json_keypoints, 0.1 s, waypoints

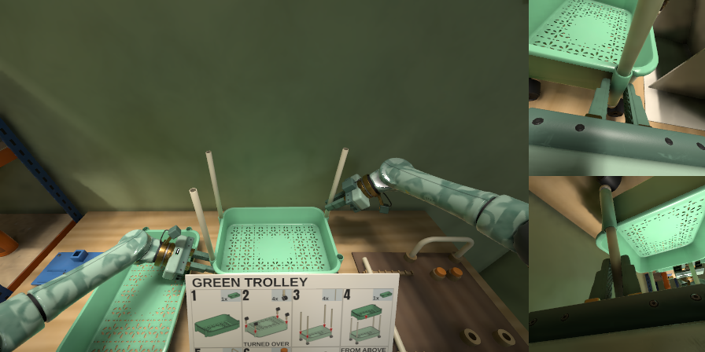R 595 -216 975, 19 65 -74, -97 26 -1, 14. L 437 156 885, 1 -90 -44, -100 -1 0, 21. Base. Head 0 38. Camera 128 1 1458, 79 0 -61, 0 -100 0
{"right": {"points": [573.1, -293.5, 1064.1, 611.7, -220.4, 975.5, 579.0, -211.6, 975.0]}, "left": {"points": [435.8, 263.6, 937.8, 416.3, 155.8, 884.8, 457.3, 156.2, 884.6]}, "base": [0.0, 0.0, 0.000], "head": [0.001, 0.660]}

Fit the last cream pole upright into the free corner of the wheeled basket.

{"right": {"points": [573.7, -288.5, 1045.3, 605.0, -214.6, 955.5, 585.7, -209.4, 955.2]}, "left": {"points": [437.8, 262.9, 937.7, 427.7, 155.5, 884.1, 447.7, 155.5, 884.1]}, "base": [0.3, 0.2, 0.000], "head": [-0.005, 0.663]}
